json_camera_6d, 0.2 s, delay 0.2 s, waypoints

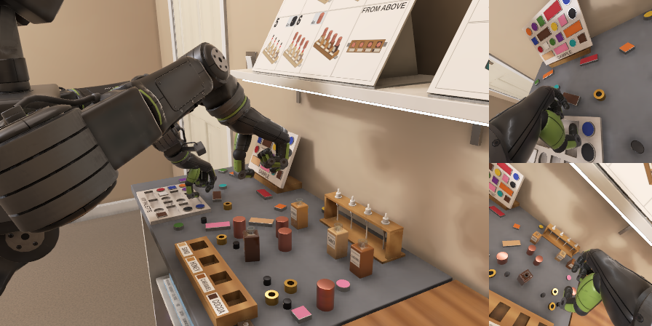R 32 26 675, 4 95 32, 90 -17 40, 18, tips 17 24 106, 17 70 108, 6 43 74, -10 40 66, -21 39 60. L -121 94 1077, 4 96 28, -58 25 -77, 18, tips 17 -24 107, 17 -70 108, 6 -43 70, -10 -40 61, -22 -39 55. Base. Camera 448, -4 -95 -31
{"right": {"position": [0.032, 0.026, 0.675], "rotation": [-0.430, -0.272, 0.861, 0.902, -0.171, 0.396], "gripper": 0.018, "thumb": [0.017, 0.024, 0.106], "index": [0.017, 0.070, 0.108], "middle": [0.006, 0.043, 0.074], "ring": [-0.010, 0.040, 0.066], "little": [-0.021, 0.039, 0.060]}, "left": {"position": [-0.121, 0.094, 1.077], "rotation": [0.813, 0.135, -0.566, -0.580, 0.252, -0.774], "gripper": 0.018, "thumb": [0.017, -0.024, 0.107], "index": [0.017, -0.070, 0.108], "middle": [0.006, -0.043, 0.070], "ring": [-0.010, -0.040, 0.061], "little": [-0.022, -0.039, 0.055]}, "base": [0.000, 0.000, 0.000]}

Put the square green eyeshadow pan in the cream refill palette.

{"right": {"position": [0.032, 0.026, 0.676], "rotation": [-0.430, -0.271, 0.861, 0.902, -0.171, 0.396], "gripper": 0.018, "thumb": [0.017, 0.024, 0.106], "index": [0.017, 0.070, 0.107], "middle": [0.006, 0.043, 0.074], "ring": [-0.010, 0.040, 0.066], "little": [-0.022, 0.040, 0.059]}, "left": {"position": [-0.100, 0.046, 1.216], "rotation": [0.809, 0.135, -0.573, -0.587, 0.251, -0.770], "gripper": 0.018, "thumb": [0.017, -0.024, 0.107], "index": [0.016, -0.070, 0.108], "middle": [0.006, -0.044, 0.074], "ring": [-0.010, -0.040, 0.065], "little": [-0.022, -0.039, 0.059]}, "base": [0.000, 0.000, 0.000]}
